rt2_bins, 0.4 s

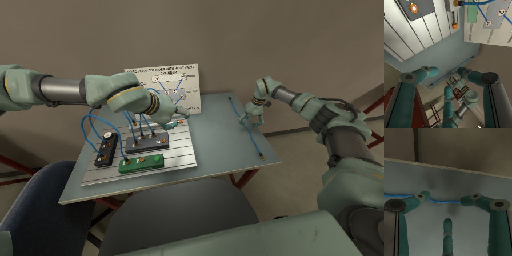R 567 -432 34, 0 0 -100, -93 37 0, 61, tips 0 -47 146, 30 17 136, -30 17 136. L 469 -27 239, 42 -49 -77, 91 27 32, 43, tips 0 30 147, 26 -15 147, -26 -14 146. Base. Head -10 48. Camera 104 -15 580, 66 -12 -75, -17 -98 0

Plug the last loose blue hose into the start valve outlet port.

0 128 128 110 128 128 128 196 128 140 119 122 124 128 134 125 128 128 128 128 128 128 128 176 128 128 128 128 128 128 128 128 128 128 128 128 128 128
